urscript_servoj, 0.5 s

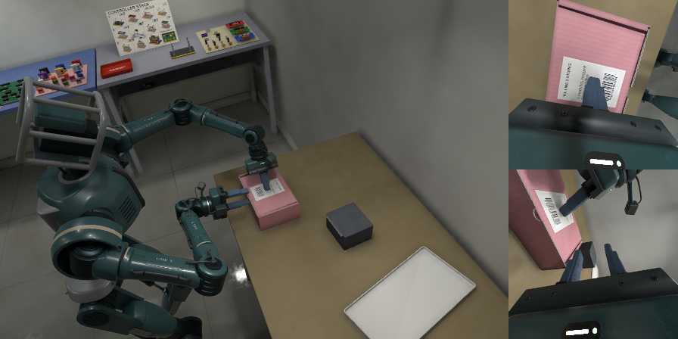R joints 67 16 -102 116 -19 -95 7, 480 23 156, 98 13 -14, 14 2 99, 41. L joints 87 29 -97 71 105 -67 -45, 571 110 91, 3 -34 -94, -99 -12 1, 0. Torso joints 370. Base. Camera 429 -907 1113, 8 74 -67, 97 -21 -12
servoj([1.1706, 0.2835, -1.7718, 2.0225, -0.3338, -1.6577, 0.1141]) # right
rq_move(160) # right
servoj([1.5236, 0.5100, -1.6895, 1.2351, 1.8357, -1.1744, -0.7935]) # left
rq_move(255) # left
set_torso([0.370])
set_base([0.000, 0.000, 0.0000])

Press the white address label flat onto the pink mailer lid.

servoj([1.1720, 0.2845, -1.7769, 2.0221, -0.3418, -1.6571, 0.1126]) # right
rq_move(90) # right
servoj([1.5452, 0.5763, -1.6856, 1.3927, 1.8064, -1.1771, -0.6954]) # left
set_base([0.000, 0.000, -0.0001])
